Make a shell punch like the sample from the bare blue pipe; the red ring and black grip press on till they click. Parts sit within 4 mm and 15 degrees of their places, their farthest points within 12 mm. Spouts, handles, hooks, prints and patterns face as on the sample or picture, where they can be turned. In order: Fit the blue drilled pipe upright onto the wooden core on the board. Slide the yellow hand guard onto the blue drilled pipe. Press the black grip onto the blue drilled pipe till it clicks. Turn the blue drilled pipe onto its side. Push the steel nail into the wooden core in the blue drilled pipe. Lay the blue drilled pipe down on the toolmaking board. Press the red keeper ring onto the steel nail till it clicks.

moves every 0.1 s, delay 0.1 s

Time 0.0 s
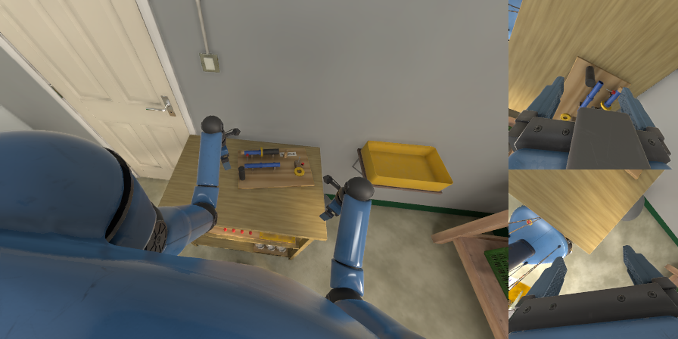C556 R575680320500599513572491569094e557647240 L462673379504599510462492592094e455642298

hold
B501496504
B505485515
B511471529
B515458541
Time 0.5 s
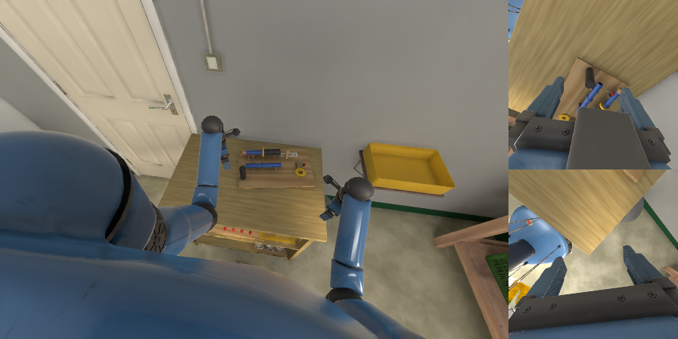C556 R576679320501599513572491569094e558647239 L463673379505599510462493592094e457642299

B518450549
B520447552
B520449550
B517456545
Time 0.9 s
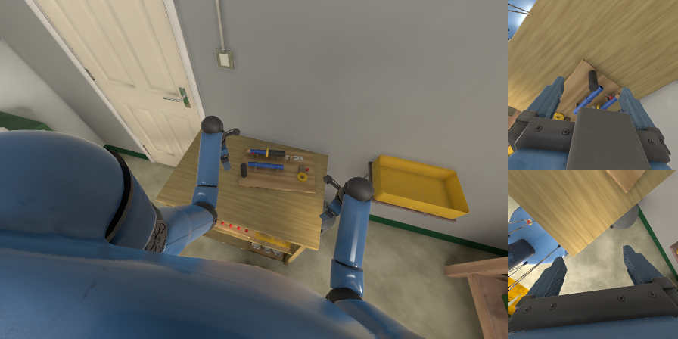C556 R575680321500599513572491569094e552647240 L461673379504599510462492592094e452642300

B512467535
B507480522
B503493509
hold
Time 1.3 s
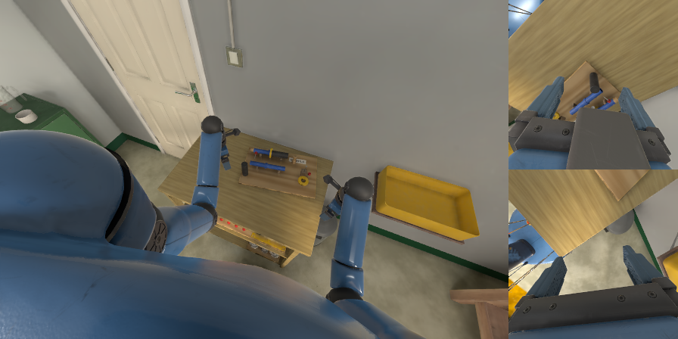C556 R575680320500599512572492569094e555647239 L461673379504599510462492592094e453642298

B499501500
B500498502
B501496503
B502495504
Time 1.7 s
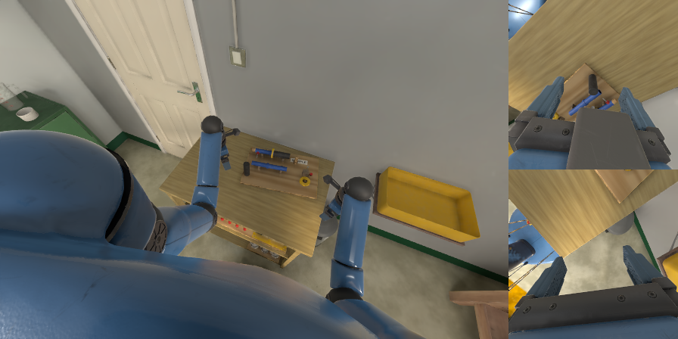C556 R576679320500599513572491569094e558647240 L462673379505599510462493592094e456642298

B502494504
B502493505
B502493506
B502494507
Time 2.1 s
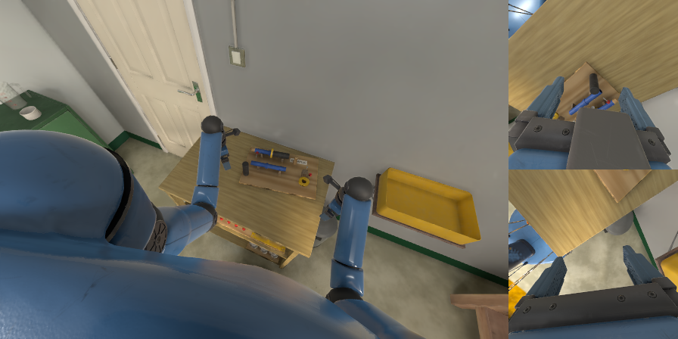C556 R575680320500599513572491569094e556647239 L462673379504599510462492592094e455642298

B502493508
B503492508
B503491509
B503491509
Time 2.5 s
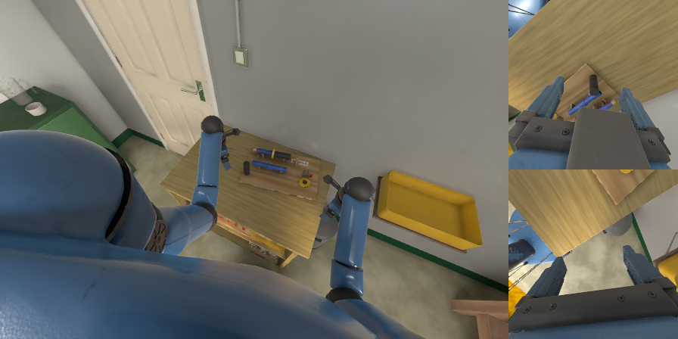C556 R576680320500599513572491569094e557647240 L462673379504599510462493592094e455642298

B503491509
B503491509
B503490510
B504490510
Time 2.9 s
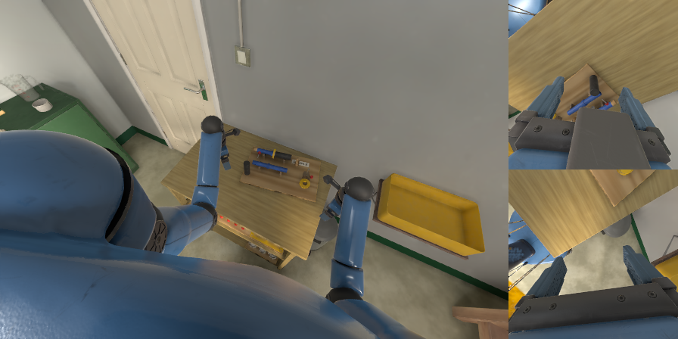C556 R575680320500599513572491569094e557647240 L462673379504599510462493592094e455642298

B504490510
B503490510
B503490510
B503491509
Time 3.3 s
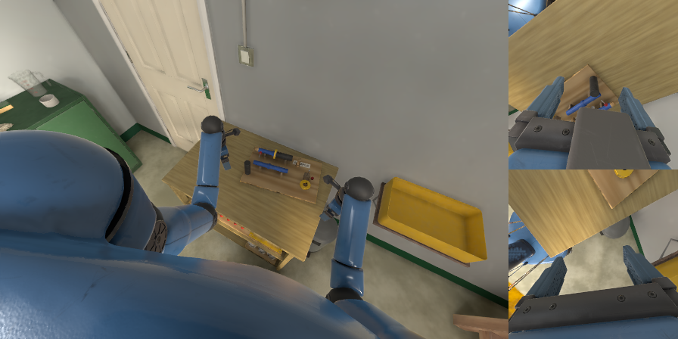C556 R575680320500599513572491569094e556647239 L462673379504599510462493592094e455642298

B503491509
B503491509
B503491509
B503492508
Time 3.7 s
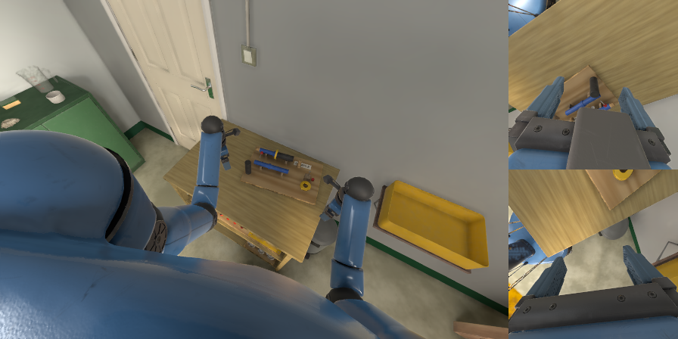C556 R575680320500599513572491569094e557647240 L462673379504599510462492592094e455642298

B503492508
B502493507
B502493506
B502494506
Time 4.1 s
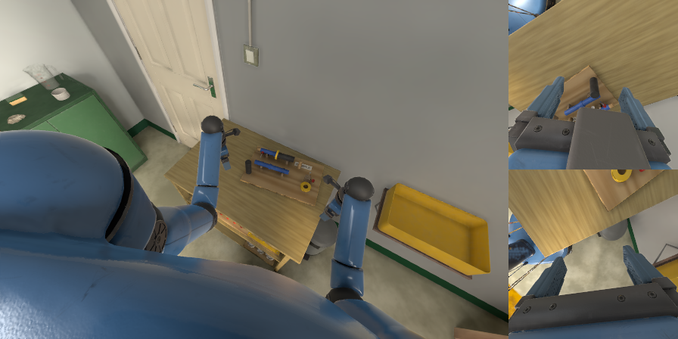C556 R575680320500599513572491569094e556647240 L462673379504599510462492592094e455642298

B502495505
B501496504
B501497503
B501497503
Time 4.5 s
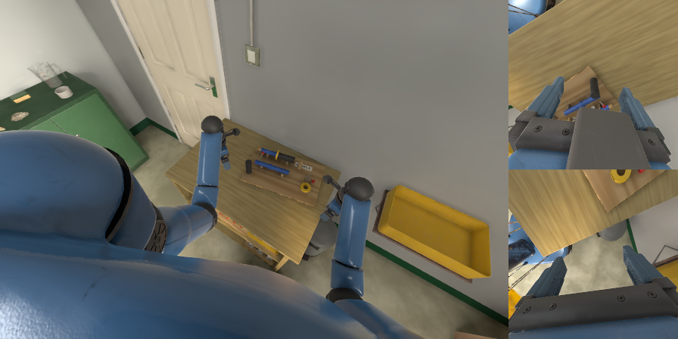C556 R575680320500599513572491569094e556647240 L462673379504599510462492592094e455642298

hold
B500499501
hold
hold
hold
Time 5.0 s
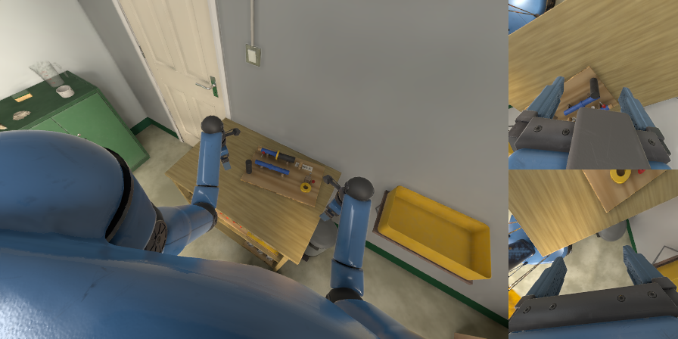C556 R575680320500599513572491569094e557647240 L462673379504599510462492592094e455642298

hold
hold
hold
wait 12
R500498504501501500460 L504497501501508501460
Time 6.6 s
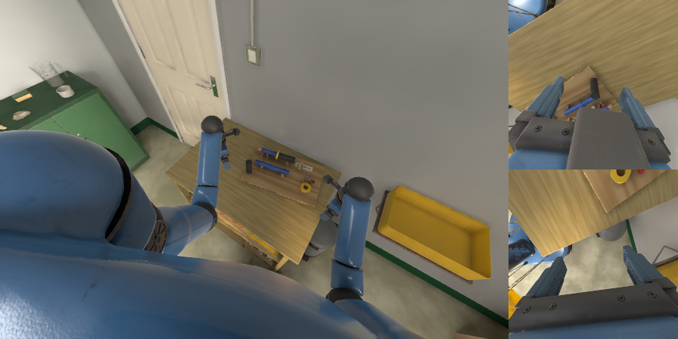C556 R575680320500599513572491569094e557647240 L462673379504599510462492592094e455642298

R499495508501501501460 L510495503503516502460
R498492514502502502460 L515493505505525503460
R498489520503503502460 L519491506506532504460
R498487524503503503460 L521490506507534505462
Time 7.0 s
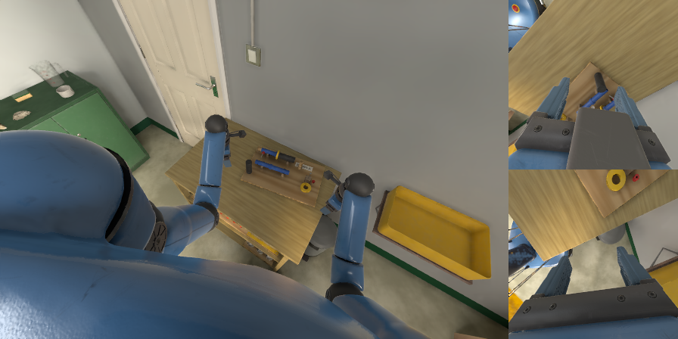C556 R575677325499599515574491567068e557647243 L467671380504599514491486599070e456642298

R498484528504504503470 L521489506507535505500
R497483529504504503500 L520489506507535506500
R496483530505504504500 L520489507507535507500
R497483530505504504500 L520490507507534508500
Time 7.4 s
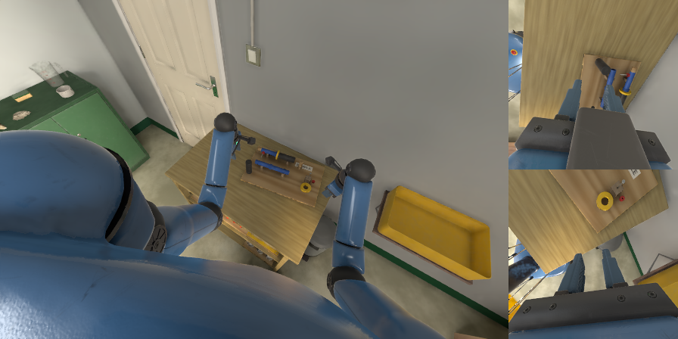C556 R574670338495598521578491562031e559643252 L476666383505597522544478587039e459642298

R497483529504504503500 L521490506507534509500
R497483529504505503500 L521490506507534509500
R497483530505505504500 L520489506507534510500
R497484530505504504500 L520489506508534511500
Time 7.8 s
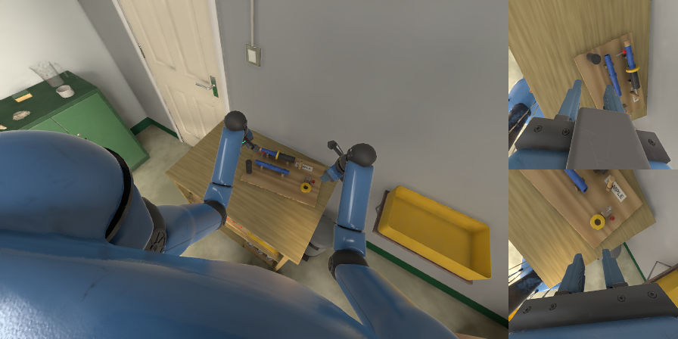C556 R572662353491595529583492555031e561637264 L487661387505595531588481543039e463641300

R497484529504504503500 L521489506508534511500
R497483529504504503500 L521489506507533512500
R497483530505504504500 L520490506507533513500
R497483529505504504500 L520490507508533514500
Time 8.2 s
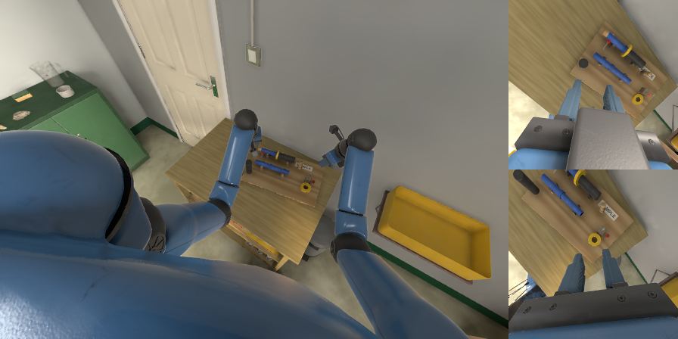C556 R571655365488593534586493550031e563633271 L495657389506592538600494498039e466640300

R497483529505504503500 L521489507508532514500
R497483530505505503500 L521489506507532515500
R497483529504505503500 L520489505507532516500
R497482529504504504500 L520489506508531516500
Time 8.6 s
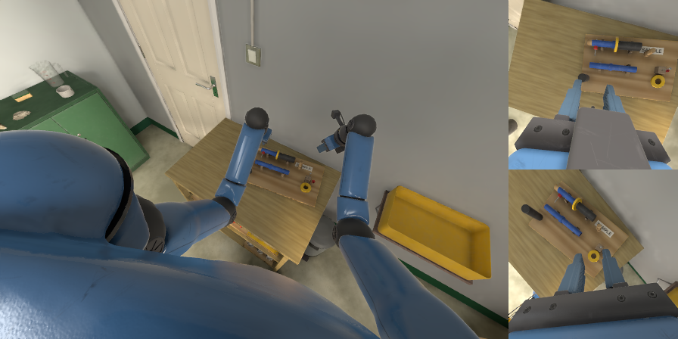C556 R570648378486590542590494543031e563626280 L504652392506589545585519451039e470639302

R497482529505504504500 L521489507508531516500
R498483529505504503500 L521489506508531517500
R498483529505504503500 L520489506508530518500
R497483530505504503500 L520489505508530519500
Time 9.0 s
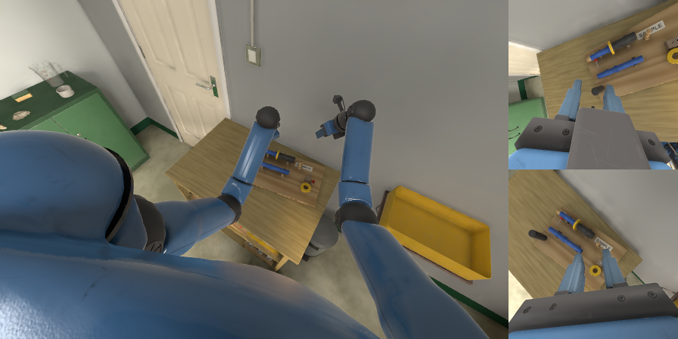C556 R568640393484586549593497536031e564615290 L515647395507584554540547421039e476637303

R497483529504504503500 L520489506508529520500
R498485524504504503500 L520489506508529520500
R498488520503503503500 L520489506508528519500
R499491514502502502500 L516492504506521516500
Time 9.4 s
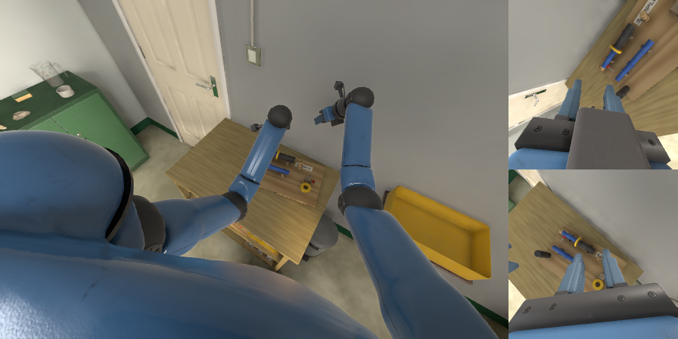C556 R567634403483582554595499531031e564608295 L523642398508580560493560420039e479635304

R499493509502502501500 L511494502504515512500
R499497504 L505496501502508506500
hold
hold
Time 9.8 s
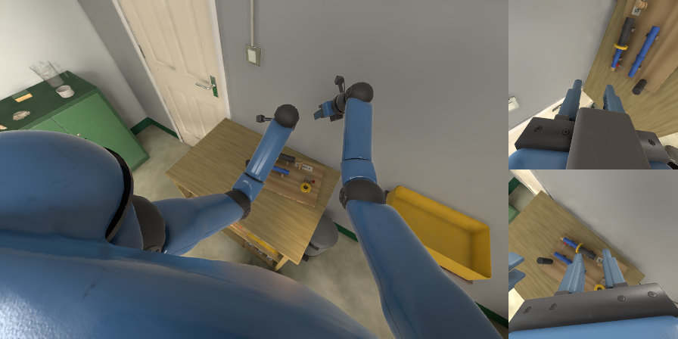C556 R567632407483581556596500529031e564604297 L527640399507578562469561427039e482634305

hold
hold
hold
R501501500 L500501499
R500505500e500505500 L500505499e500506499
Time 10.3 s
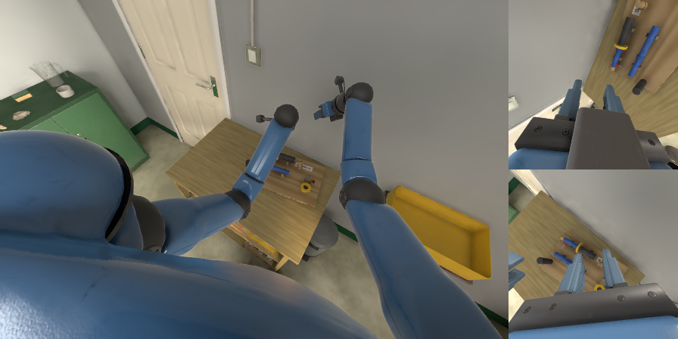C556 R567632407483581556596500529031e564604297 L526641399508578562469561427039e482634305

R500509499e500511500 L500509500e500511500
R500513499e500515500 L500513500e500514500
R500516500e500517500 L500516500e500517500
R500520500e500519500 L500519500e500520500
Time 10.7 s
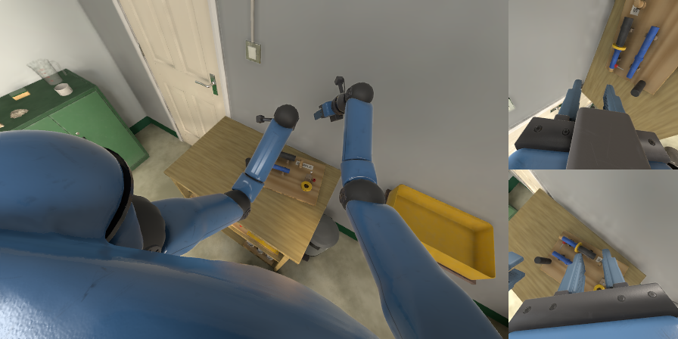C556 R567632407483581556596500529031e565603297 L526641399508578562470561427039e482633305

R500522500e500521500 L500522500e499521499
R500525500e500522499 L500525500e499522498
R500524500e500522499 L500524500e499522498
R499520500e500521500 L500520500e500521499
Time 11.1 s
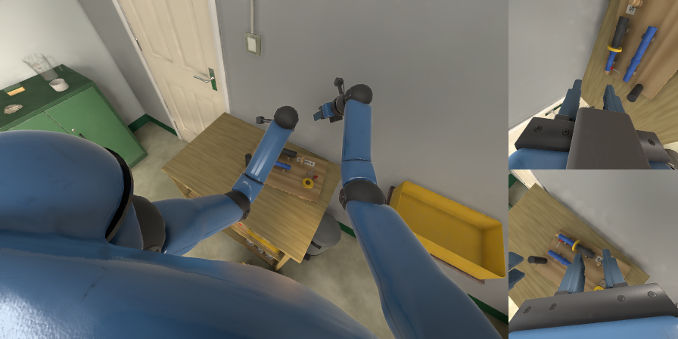C556 R567634407483581556596500529031e564603297 L526642399508578562469561427039e482633304

R500519500e500521500 L500520500e500521499
R500520500e500521500 L500520499e500521499
R500520499e500521500 L500520499e500521499
R500520499e500521500 L500520500e500521499
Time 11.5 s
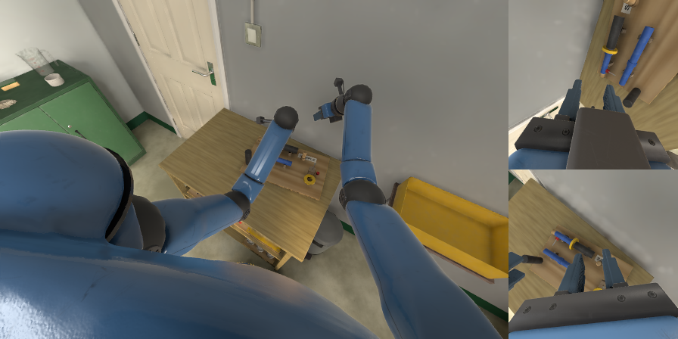C556 R567633407483581556596500529031e564603297 L527642399508578562470561427039e482633304

R500520500e500520500 L500520500e500521500
R500520500e500520500 L500520500e500521500
R500519500e500520500 L500519500e500521500
R500520500e500521500 L500520500e500521499
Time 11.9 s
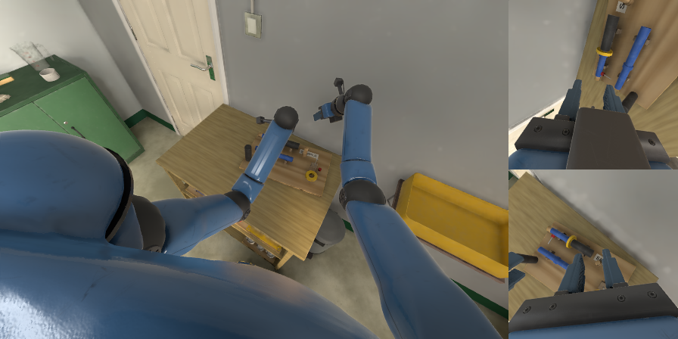C556 R567633407483581556596500529031e564605297 L527642399508578562470561427039e482634304

R500521500e500521500 L500521499e499521499
R499520499e500521500 L500520499e499521499
R499519499e500520500 L500518500e500520500
R500520500e500520500 L500520500e500520500
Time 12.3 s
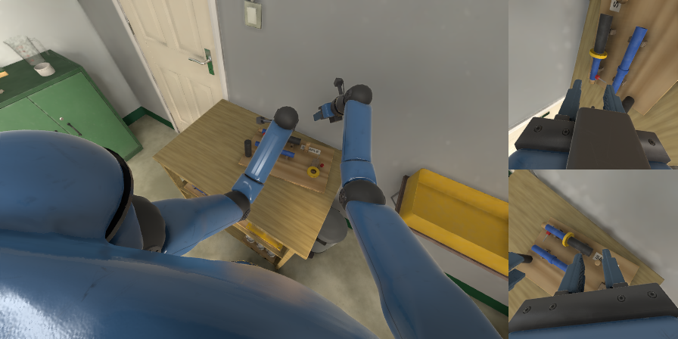C556 R567633407483581556596500529031e564605297 L527642399508578562470561427039e482634304

R500519500e500520500 L499520500e500521500
R500519500e500521500 L499520500e500521499
R500520500e500521500 L500520500e500521499
R500521499e500521500 L500521500e500521499
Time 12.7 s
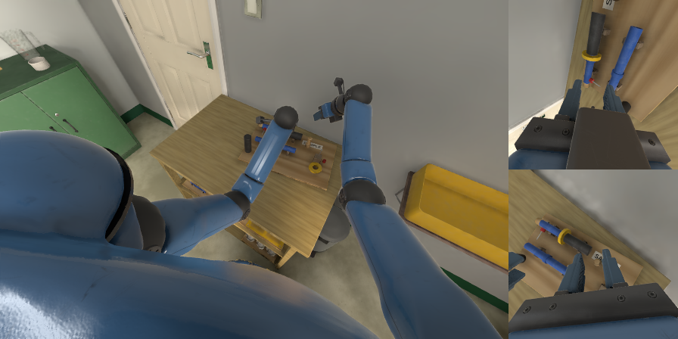C556 R567633407483581556596500529031e564603297 L526642399508578562470561427039e482633304

R500521499e500521500 L500520499e500521499
R500520500e500520500 L500519499e500520500
R500519500e500520500 L500519500e500520500
R500519500e500520500 L500519500e500520500
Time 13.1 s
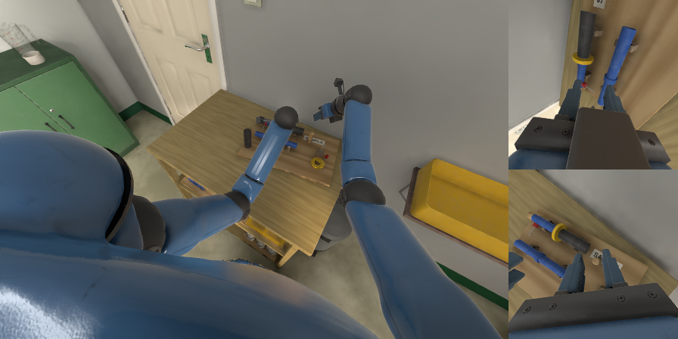C556 R567634407483581556596500529031e564604297 L527642399508578562470561427039e482633304

R500519500e500520500 L500519500e500520500
R500519500e500520500 L500520500e500521499
R500520499e500521500 L500520500e500521499
R500520499e500521500 L500520500e500521499
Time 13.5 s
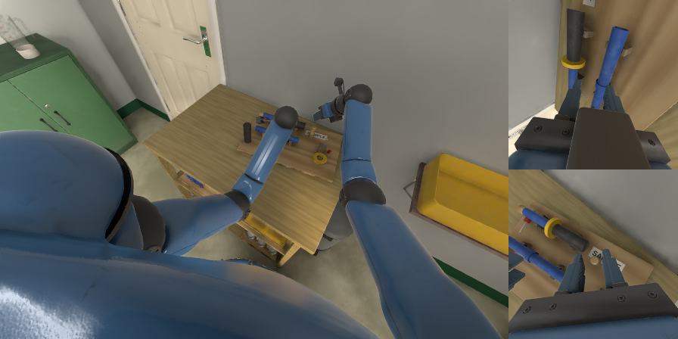C556 R567633407483581556596500529031e564603297 L527642399508578562470561427039e482633304

R500519500e500520500 L500518499e500520500
R500515500e500518501 L500515499e501519501
R499511500e500515501 L500511500e501516501
R499507500e500510500 L500507500e500510501
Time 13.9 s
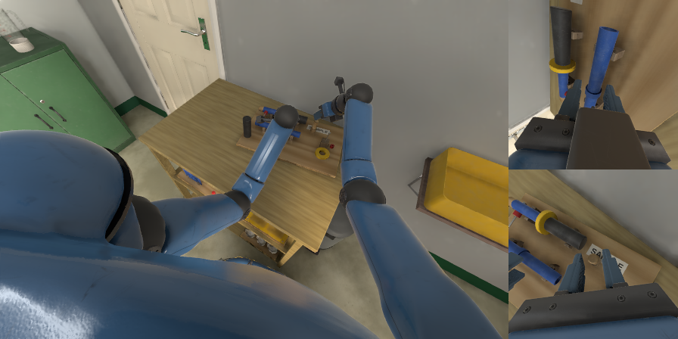C556 R567632407483581556596500529031e564604297 L527641399508578562470561427039e482634305

R500503499 L500504500
R500501499
hold
hold
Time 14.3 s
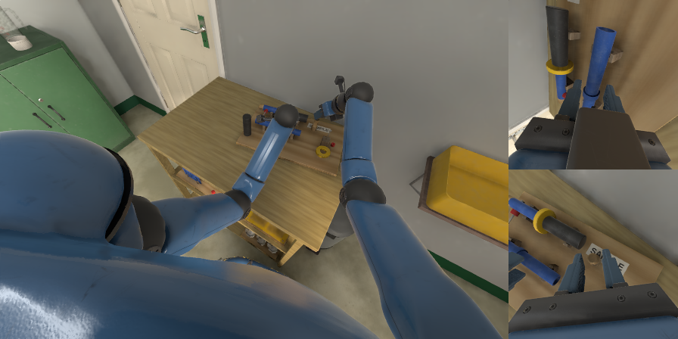C556 R567632407483581556596500529031e564604298 L527641399508578562470561427039e482634305

R500501500
R499506502 L500503502
R498511503 L500507505
R497513504 L500509507501500500500
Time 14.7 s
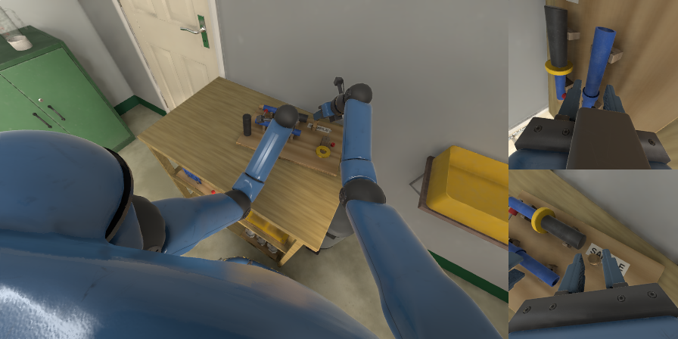C556 R567634407483581556596500529031e564604298 L527642400507578562469561427039e482634305

R497514504 L500509507
R497512504 L500509506
R498510504500500500477 L500506505500500500473
R499506502 L500504503
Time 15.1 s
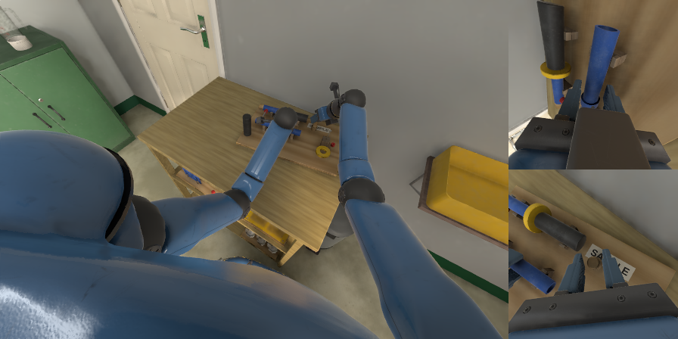C556 R565640409483581556596500529031e564603298 L527646403507578563469562427039e482633306

R500502501
hold
hold
hold
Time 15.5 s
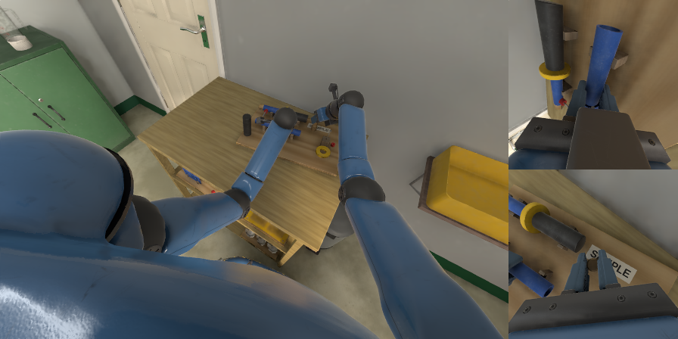C556 R565641410483581556596500529019e564603298 L527646403507577563469562428025e482633306

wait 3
R500496499 L500493499
R500492499 L500485499500499498500
R499488498 L501478500502495490500
R497486495 L502474501504490482500
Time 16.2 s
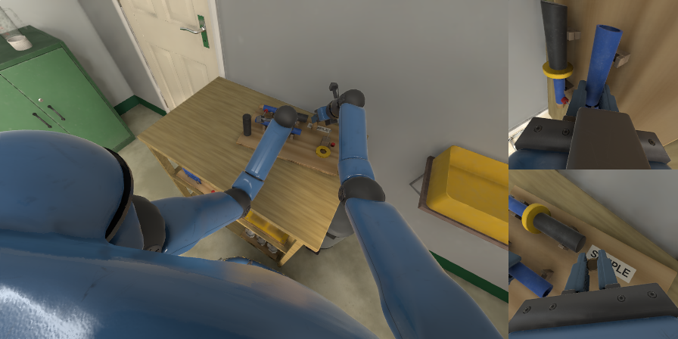C556 R565638410483581556596500529019e563603298 L527642403509577563473563427025e482633306

R494488489500499500500 L502471500505487476500
R491491482500498500500 L502468499505485472500
R487494476500498500500 L502467498505483470500
R485496473500498500500 L502466497506483470500
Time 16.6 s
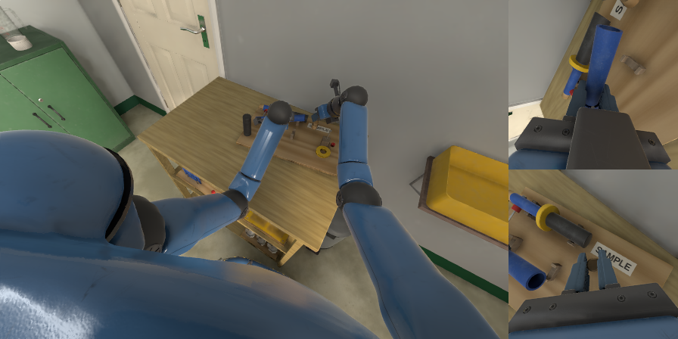C556 R563634405482581556595500531019e563607296 L528631403521568571508571430025e480634305

R483498473500498500500 L501467495506484471500
R482499474500498500500 L500467494506484471500
R481501475499498500500 L500468492506483471500
R480504476499498500500 L500469490505484471500
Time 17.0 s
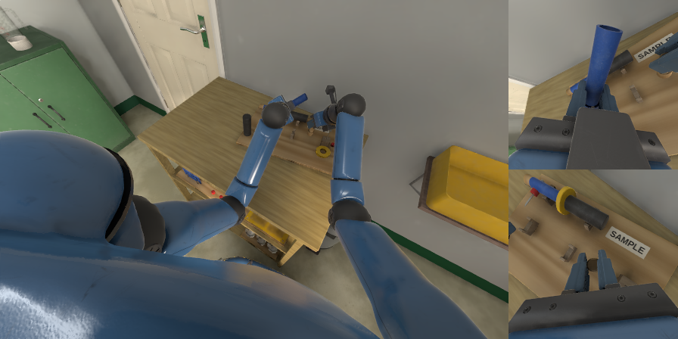C556 R555633392481581556594499534019e558620286 L528614401528547584561559447025e478638300

R478506478500498500500 L500470488505484470500
R477508482500498500500 L499471486506483470500
R478509490500498500500 L499473483506484471500
R482509498 L498477482505485473500
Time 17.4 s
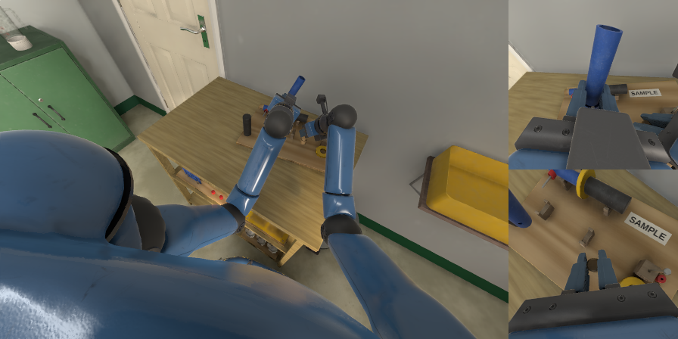C556 R546635384479581555593499536019e555626281 L528603396524530592589531467025e478640296

R488507502499499501500 L498484485504488479500
R493505504 L499491489503492486500
R497502503500499500500 L500496494501496493500
hold
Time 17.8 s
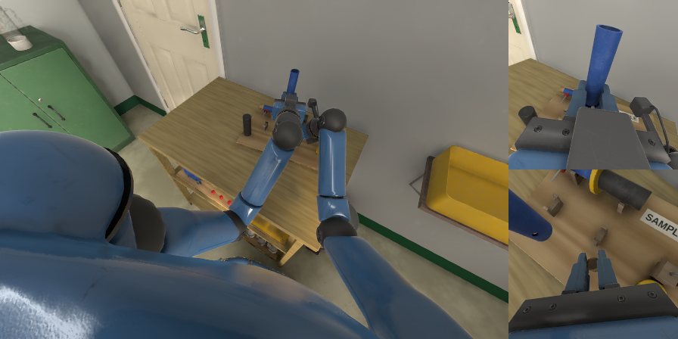C556 R540638384478581554593501537018e552626281 L527595389514518597599502485025e480641291

hold
hold
R499502499501500500500
R499504499
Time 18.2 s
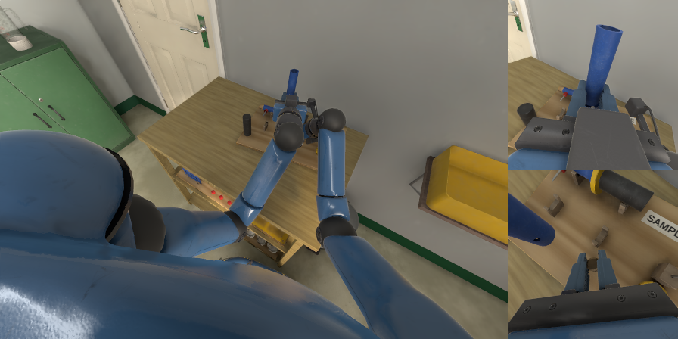C556 R540639384478581554592500538018e552626281 L527595389514517598599500486025e480641291

R500504499
R500503499501500499513
R500502499
hold
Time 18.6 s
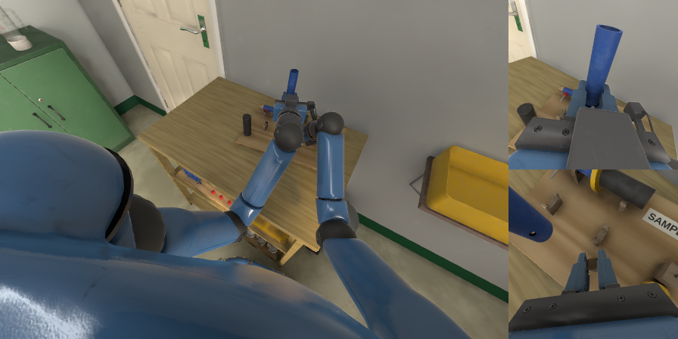C556 R540640384478581555592499538018e552628279 L527595389514518598599500486025e480641291

hold
hold
L500499500
hold
hold
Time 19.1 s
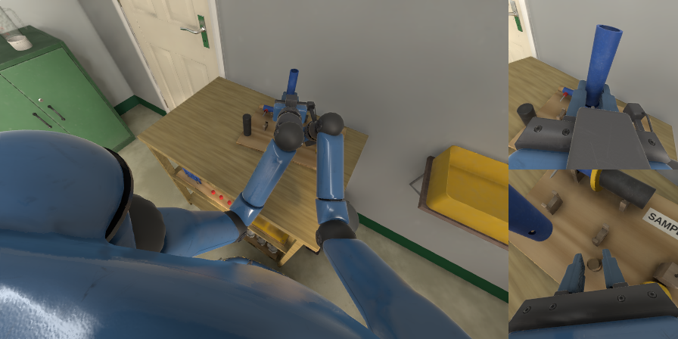C556 R540641384478581555592499538031e552628279 L527595389514518598599500486025e480641291

hold
R503497491
R508495482 L501501499
R515494476503502501500 L507505496
R523493474506505502540 L515511493
